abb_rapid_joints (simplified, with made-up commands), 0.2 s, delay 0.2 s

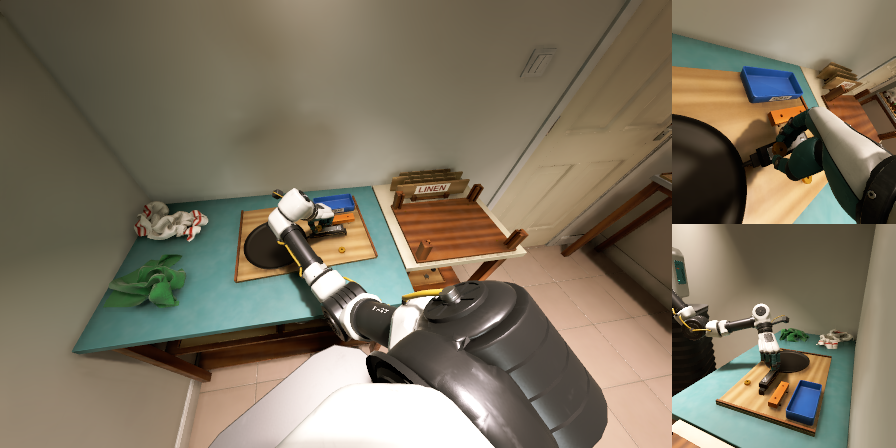R joints 28 2 75 -33 -91 71, 528 -346 875, 0 1 -100, 26 -97 -1, 17, tips 15 30 124, 23 63 125, 6 62 124, -10 43 56, -22 42 51. Torso joints 391. Base. Head -38 47. Camera 61 -51 1493, 53 -42 -74, -62 -79 1
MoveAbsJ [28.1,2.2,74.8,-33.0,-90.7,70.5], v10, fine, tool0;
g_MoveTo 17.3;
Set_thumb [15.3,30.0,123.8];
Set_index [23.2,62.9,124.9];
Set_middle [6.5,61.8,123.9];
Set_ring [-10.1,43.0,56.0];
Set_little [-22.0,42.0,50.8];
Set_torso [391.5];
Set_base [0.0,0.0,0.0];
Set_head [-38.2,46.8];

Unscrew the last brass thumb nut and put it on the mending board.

MoveAbsJ [17.6,13.6,93.0,0.6,-75.1,21.0], v800, fine, tool0;
g_MoveTo 2.6;
Set_thumb [16.5,45.0,119.7];
Set_index [22.4,57.3,123.4];
Set_middle [6.4,58.2,122.6];
Set_ring [-10.2,43.2,55.8];
Set_little [-21.6,42.1,50.6];
Set_base [0.1,0.1,0.0];
Set_head [-38.1,46.8];
